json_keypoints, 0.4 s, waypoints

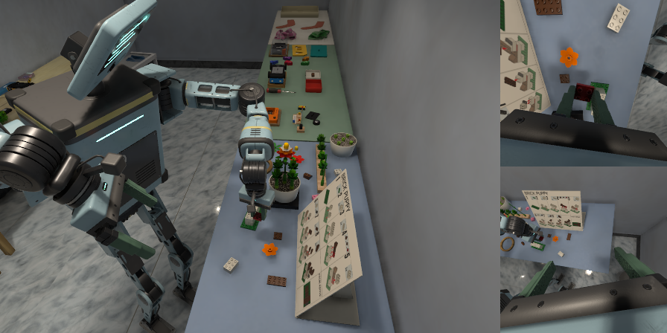R 526 -245 1329, 40 41 -82, 71 -70 0, 110. L 479 181 927, 0 7 -100, -99 -17 -1, 31. Base. Camera 895 -441 1753, -45 63 -63, 83 56 -3
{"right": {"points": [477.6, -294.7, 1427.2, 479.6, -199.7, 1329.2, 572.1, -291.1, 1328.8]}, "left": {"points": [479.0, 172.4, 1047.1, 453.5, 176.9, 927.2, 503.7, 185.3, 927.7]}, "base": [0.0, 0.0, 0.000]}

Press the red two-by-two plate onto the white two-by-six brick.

{"right": {"points": [478.1, -294.1, 1427.0, 480.2, -199.2, 1329.0, 572.7, -290.5, 1328.7]}, "left": {"points": [479.9, 172.7, 1046.7, 469.4, 179.8, 927.0, 489.2, 183.1, 927.1]}, "base": [-6.2, -17.1, 0.100]}
